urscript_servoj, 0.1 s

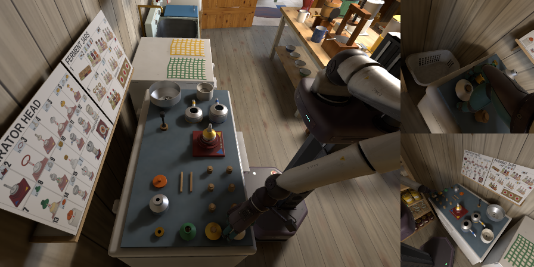R joints -84 78 -36 100 -15 -22 69, 397 387 32, 2 1 -100, 87 49 2, 68, tips 15 5 125, 24 88 125, 7 88 126, -10 40 66, -21 39 59. Torso joints 883. Base. Camera 562 585 801, -4 -64 -77, -100 1 4
servoj([-1.4592, 1.3609, -0.6366, 1.7506, -0.2608, -0.3845, 1.2061])
rq_move(76)
set_thumb([0.015, 0.005, 0.125])
set_index([0.024, 0.088, 0.125])
set_middle([0.007, 0.088, 0.126])
set_ring([-0.010, 0.040, 0.066])
set_little([-0.021, 0.039, 0.059])
set_torso([0.883])
set_base([0.000, 0.000, 0.0000])

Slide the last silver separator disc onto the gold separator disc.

rq_move(102)
set_thumb([0.015, 0.012, 0.125])
set_index([0.024, 0.083, 0.125])
set_middle([0.007, 0.083, 0.126])
set_ring([-0.010, 0.040, 0.065])
set_base([0.000, 0.000, 0.0001])
